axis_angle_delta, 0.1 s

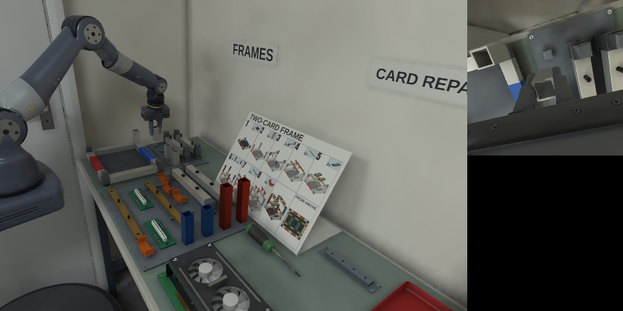R 627 139 85, 5 20 -98, 98 -20 1, 25. Base. Camera -62 -953 547, 68 61 -41, 68 -73 5

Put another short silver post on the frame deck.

position: -2.3 -3.8 2.1; rotation: -0.25 0.96 0.08 0.1; gripper: 0.0
base: 0.0 0.0 0.0
